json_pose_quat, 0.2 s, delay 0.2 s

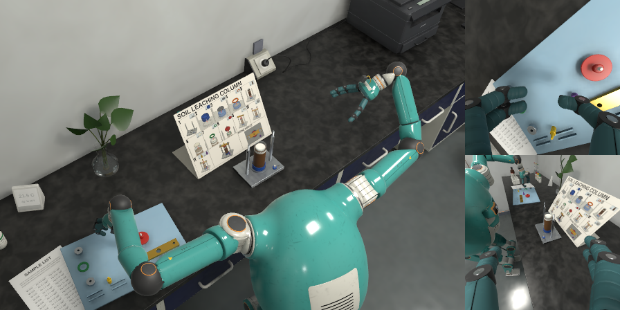R 416 -379 1145, 9 83 -55, 100 -8 4, 126, tips 0 -75 146, 12 74 147, -12 74 147. L 345 587 922, 23 21 -95, -49 -82 -29, 42, tips 0 30 130, 12 -29 131, -12 -29 130. Base. Camera -676 599 2467, 59 -28 -76, -40 -92 2
{"right": {"position": [0.416, -0.379, 1.145], "rotation": [0.310, -0.641, -0.601, -0.362], "gripper": 0.126, "thumb": [0.000, -0.075, 0.146], "index": [0.012, 0.074, 0.147], "middle": [-0.012, 0.074, 0.147]}, "left": {"position": [0.345, 0.587, 0.922], "rotation": [0.131, -0.951, 0.268, -0.082], "gripper": 0.042, "thumb": [0.000, 0.030, 0.130], "index": [0.012, -0.029, 0.131], "middle": [-0.012, -0.029, 0.130]}, "base": [0.000, 0.000, 0.000]}

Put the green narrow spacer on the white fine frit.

{"right": {"position": [0.417, -0.379, 1.145]}, "left": {"position": [0.320, 0.685, 0.873], "rotation": [0.037, -0.964, 0.264, -0.015], "middle": [-0.012, -0.030, 0.131]}}
